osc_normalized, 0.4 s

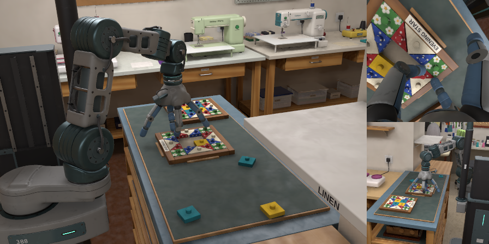R -114 446 45, 0 0 -100, -100 -1 0, 21, tips 0 -18 157, 107 0 151, 0 21 157, -108 0 150. Base. Camera 991 192 547, -89 23 -39, 26 96 -4

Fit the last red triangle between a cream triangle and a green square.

[0.000, 0.000, 0.000, 0.000, 0.000, 0.000, 0.68, 0.000, -0.048, 0.012, 0.092, 0.000, -0.069, 0.000, 0.046, 0.018, -0.086, 0.000, -0.065, 0.000, 0.000, 0.000]
